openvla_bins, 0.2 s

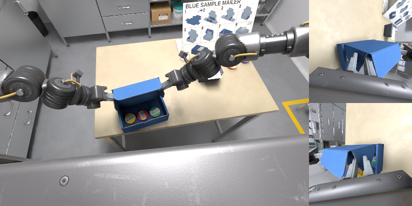R 33 -67 651, -67 30 68, 68 -12 72, 17. L -169 -22 626, 56 3 83, 82 -21 -54, 20. Base. Head -6 63. Camera 1578, 0 -45 -89

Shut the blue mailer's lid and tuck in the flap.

129 146 134 153 114 144 29 135 144 134 158 133 114 30 128 128 128 128 128
